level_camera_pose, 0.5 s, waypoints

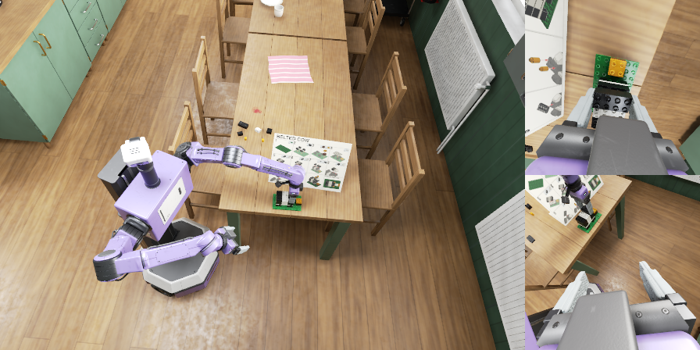R -48 1339 552, 51 76 40, 61 0 -79, 94. L 224 1599 915, 0 100 0, -6 0 -100, 62. Base. Camera 2431, 3 84 55, 100 -4 0
R488835388551576540561500421094 L556900479500600500494500400062 B500500500

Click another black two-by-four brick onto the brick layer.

L556903479500600500494500400052
